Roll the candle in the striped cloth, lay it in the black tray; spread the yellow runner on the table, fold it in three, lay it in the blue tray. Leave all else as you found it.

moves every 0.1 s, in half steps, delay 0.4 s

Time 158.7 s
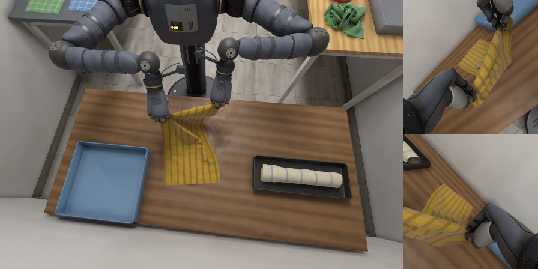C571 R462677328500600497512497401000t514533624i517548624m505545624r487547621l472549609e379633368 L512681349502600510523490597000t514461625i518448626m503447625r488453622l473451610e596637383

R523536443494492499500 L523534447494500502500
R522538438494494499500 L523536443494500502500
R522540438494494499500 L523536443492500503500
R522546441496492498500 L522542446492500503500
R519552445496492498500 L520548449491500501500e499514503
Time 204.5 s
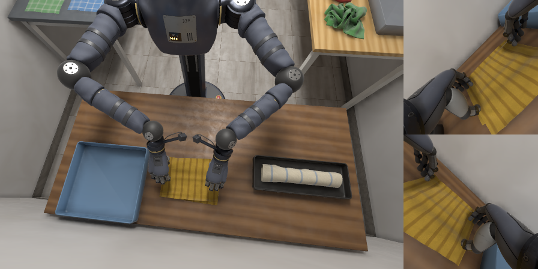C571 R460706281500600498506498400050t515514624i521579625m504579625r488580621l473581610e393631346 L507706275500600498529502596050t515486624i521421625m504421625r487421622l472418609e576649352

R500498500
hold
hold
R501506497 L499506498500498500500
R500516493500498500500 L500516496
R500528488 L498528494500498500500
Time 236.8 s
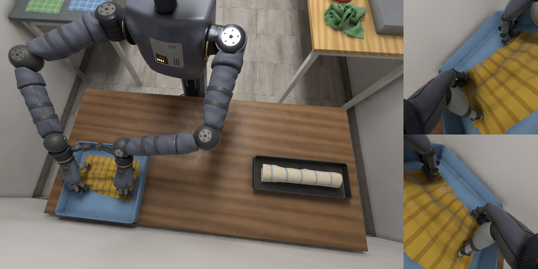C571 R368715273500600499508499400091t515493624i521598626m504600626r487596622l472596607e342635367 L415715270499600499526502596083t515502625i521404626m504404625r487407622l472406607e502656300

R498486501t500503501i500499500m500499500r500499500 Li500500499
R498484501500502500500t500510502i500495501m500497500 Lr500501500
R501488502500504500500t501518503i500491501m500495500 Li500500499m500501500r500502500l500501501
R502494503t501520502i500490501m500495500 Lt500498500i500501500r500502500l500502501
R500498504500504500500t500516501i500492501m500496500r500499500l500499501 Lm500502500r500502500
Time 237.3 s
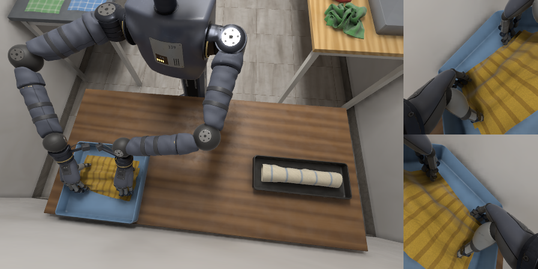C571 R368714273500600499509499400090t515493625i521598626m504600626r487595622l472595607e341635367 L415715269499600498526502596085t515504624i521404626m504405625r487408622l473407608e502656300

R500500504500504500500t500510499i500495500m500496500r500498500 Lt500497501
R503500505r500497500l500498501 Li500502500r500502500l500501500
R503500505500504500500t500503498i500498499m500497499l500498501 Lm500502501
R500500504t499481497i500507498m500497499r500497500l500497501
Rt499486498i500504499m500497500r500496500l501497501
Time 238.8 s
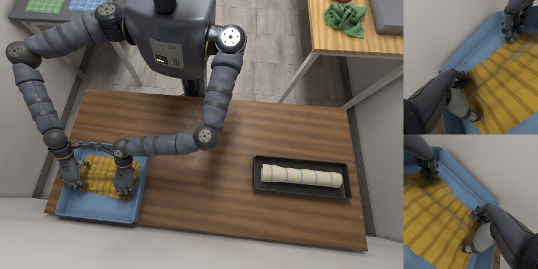C571 R368712275500600499503499400066t515506625i521588626m504587625r488588622l473590609e340634369 L415715269499600498526502596081t515502625i521406625m504407625r488412621l473410609e502656300

R500516496500504500500 Lr500494500l500496499
R500514496 L500506500m500498500l500497499
R501510497t500497500i500504500m500503500r500503500l500503499 Lt501502500i500497500m500495500r500496500l500495498
R501506497t501493500i500506500m500506500r500506500l500505498 L502506499t501504500i500496500m500493500r500495500l499495498
Rt501495500i500503500m500503500r500503500l500502499 L501506497r500497500l499496498
R498506497t501491500i500505500m500505500r500505500l500504498 L500506496t501506499i500496500m500492500r500496500l500496498
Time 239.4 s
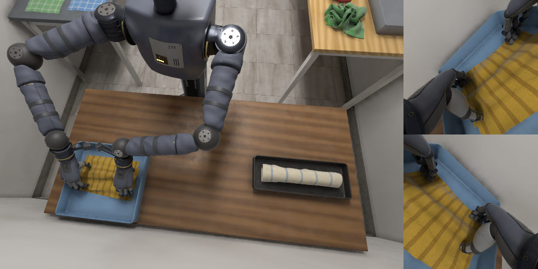C571 R368715274500600499501499400067t515506625i521588626m504588625r488589622l473590609e341635368 L414715269499600498526502596082t514502625i521405625m504406625r488405622l473406607e502656300

Rt501493499 Lt501505499
R499504498t501490499i500506500m500506500r500506500l499506497 L499506498t501506498i500498500m500492500r500496500l500497498
R499504498t501492499l499506497 L499506498t500505499i500498500r500497500
R500504496t500490498i500505500m500506500r500506500l499506497 L500506496t501507497i500496499m500492499r500496500l500497498
R500504496l499506497 Ll499496498
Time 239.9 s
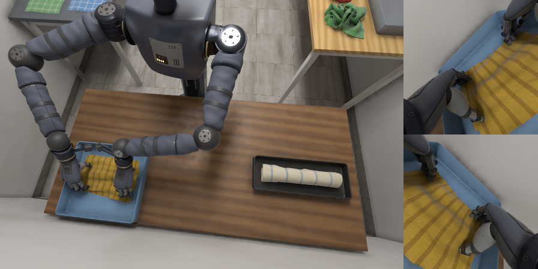C571 R368715273500600499501499400082t515498625i521594626m504594625r487595622l473592608e342635367 L414715269499600498526502596095t515508624i521399625m504397625r487399622l472399604e502656301

R500504496l499506497 L501504494
R498502497t499498499 Lt499499501m499498500
Rt499500500 Lt499497502m499499500
Rt498502500 L501502497m499500500
Rt498503500 Lt500497501i499501500m499501500
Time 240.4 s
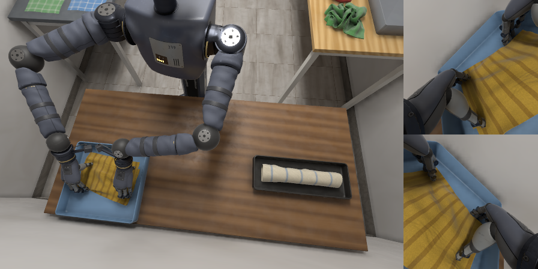C571 R368716273500600499501499400096t516487623i521602625m504602625r487603622l473596606e342636366 L414716268499600498527502596096t516515621i521394624m505390625r487394622l472398603e502656301

Rt498503500 Lm498501501
Rt498503500 Li500501500m499502501
Rt498504501 Lm499502501
Rt498506502 Lm499503500
Rt499506502 Lt500499500
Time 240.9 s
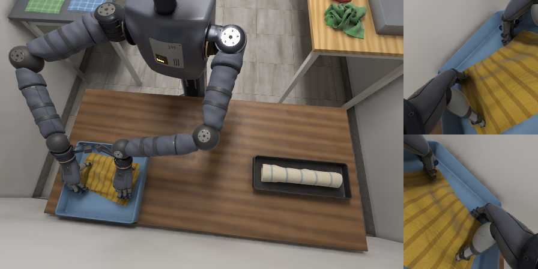C571 R368716272500600499501499400096t516488622i521602625m504602625r487603622l473599605e342636366 L414716268499600498527502596096t515513623i521394624m504391625r487393622l472396602e501656301

Lm499503501
Lm499503501
Rt500503500
hold
hold
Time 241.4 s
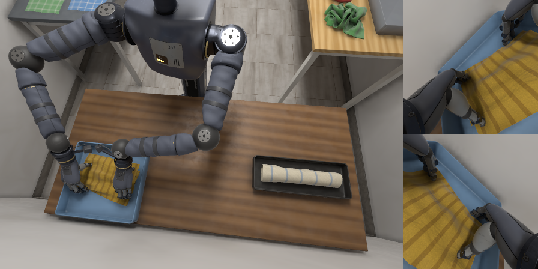C571 R368715272500600499501499400095t515493624i521602625m504602625r487603622l473599605e342636366 L414715268499600498527502596096t515512623i521395624m504393625r487394622l472396602e501656301

L502504499t500501500m500503501
hold
Lm500503501
hold
Rt501502501
Lt500499500m500504500
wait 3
Lm500502501
hold
Lm500502501
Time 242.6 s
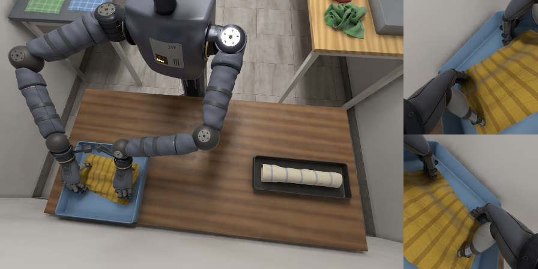C571 R368715272499600499501499400093t515494624i521602625m504602625r487603622l472600605e342636366 L414715268499600498527503596096t515512623i521395624m504395625r487393622l472396602e501656301

Lm500501501
hold
Rt501501500
hold
hold
hold
hold
Lm500501500
Rt502502500
Rl500502499
Lm499500500
hold
hold
Lm500500501
Rt500501500
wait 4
Lm501500500
hold
R501500497t500499500i500502499m500502500r500501499l500501499 L502502499t500501500i500499500
R501492497t500497500i500504499m500504500r500504499l500503498 L502492499
R502478499 L501478497m500499500
R500456500t500496500 L499458498
R500440504t500496500 L500440504
R502430515t500496499 L502430515e504464491
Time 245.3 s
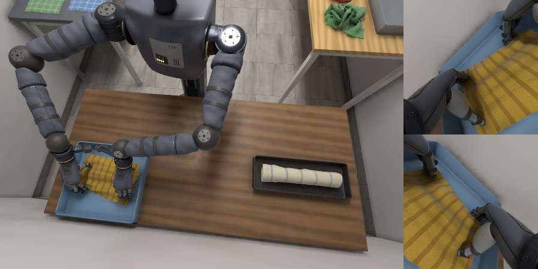C571 R368715272499600499501499400094t516495624i521603625m504604625r487604622l472601604e342635366 L414715268499600498526502596096t515512623i521394624m505394625r487394622l472396602e502656301

R504426526 L503424524e504460491
R504422536 L504422536e505460492
R504426540 L504426540e503460493
R503442534l499502499 L504444533
R502462522 L502464522
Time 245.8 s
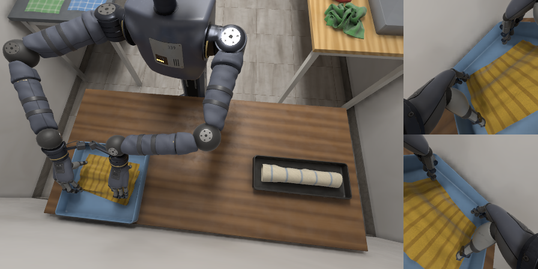C571 R368701274499600499501499400096t515488623i521606624m504606625r487607621l473602603e339629372 L414701270499600498526502596096t515513623i521394624m504393625r487394622l472396602e503648298

L501482509
R500498500
hold
hold
hold
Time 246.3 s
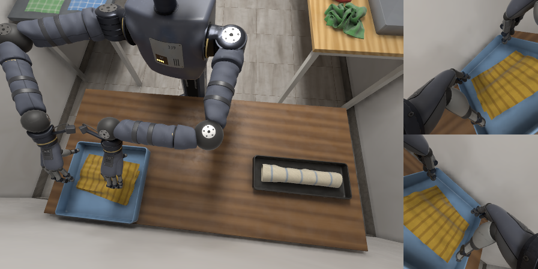C571 R369686282500600498501498400096t516487623i521606624m504606625r487607621l472604603e337624380 L415686278499600498526502596096t515513623i521394624m504393625r487394622l472396602e503641297

hold
hold
L500500500
hold
hold
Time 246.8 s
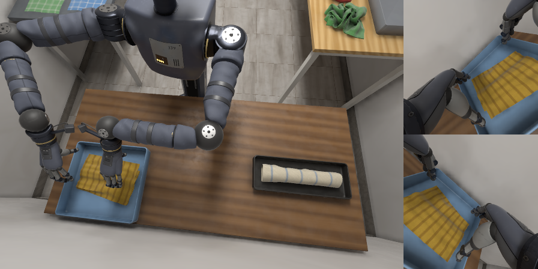C571 R369686282500600499501499400096t516487623i521606624m504606625r487607621l472604602e337624380 L415686278499600498526502596096t515513623i521394624m504393625r487394622l472396602e503641297

hold
hold
hold
hold
hold
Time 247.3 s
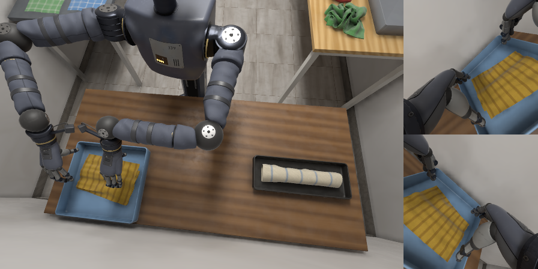C571 R369686282500600499501499400096t516488623i521606624m504606625r487607621l472604602e337624380 L415686278499600498526502596096t515513623i521394624m504393625r487394622l472396602e503641297

hold
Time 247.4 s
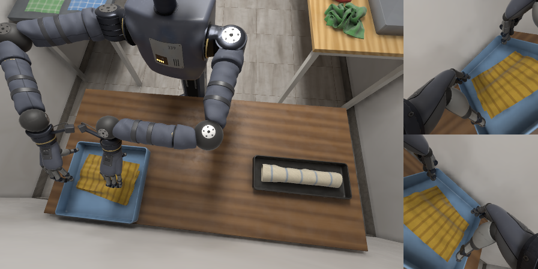C571 R369686282500600499501499400096t516488623i521606624m504606625r487607621l472604602e337624380 L415686278499600498526502596096t515513623i521394624m504393625r487394622l472396602e503641297

hold
hold
hold
hold
hold
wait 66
done
